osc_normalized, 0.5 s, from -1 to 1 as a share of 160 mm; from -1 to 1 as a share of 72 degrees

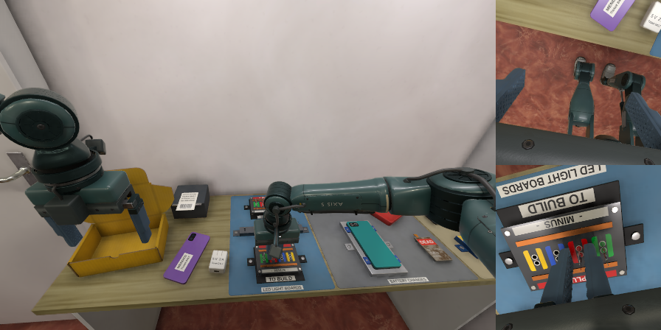R 449 -97 36, 0 -1 -100, -1 100 -1, 14. L 352 222 258, 0 0 -100, 0 -100 0, 110. Base. Camera 119 -5 537, 85 -5 -52, -6 -100 0

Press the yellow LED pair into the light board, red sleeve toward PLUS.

[0.220, -0.113, 0.203, 0.000, 0.000, 0.000, 0.56, 0.000, 0.000, 0.000, 0.000, 0.000, 0.000, -1.00, 0.000, 0.000, 0.000]
